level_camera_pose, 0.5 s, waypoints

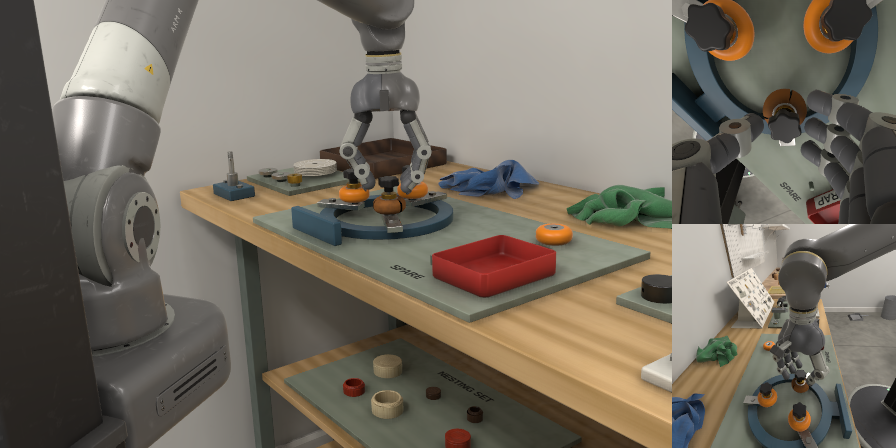R 72 285 1228, 0 100 0, 100 0 -7, 42, tips 0 -33 176, 30 31 178, 0 32 178, -30 31 178. Base. Camera 390, -2 28 96, 100 6 0
R518571557500600500600500493042t500500500i500500500m500500500r500500500 B500500500

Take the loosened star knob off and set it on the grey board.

R518571557500600500539500408042t500501500
